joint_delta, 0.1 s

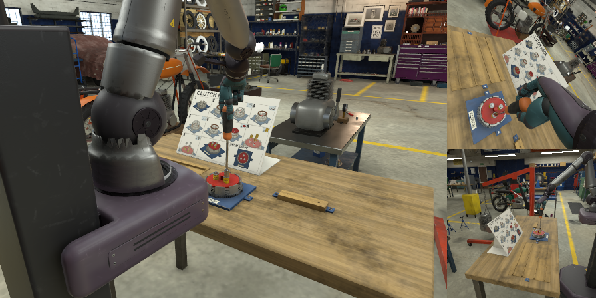R joints 8 19 19 113 42 25 -72, 495 147 264, -1 1 -100, 69 72 0, 21, tips 7 29 123, 24 61 125, 5 68 125, -10 43 55, -22 42 51. Torso joints 796. Base. Camera -222 -419 489, 73 59 -34, 63 -78 0

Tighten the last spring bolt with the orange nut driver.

R336461367542406387790485t520539481i497484493m500479491r500500500l500500500 B500500500
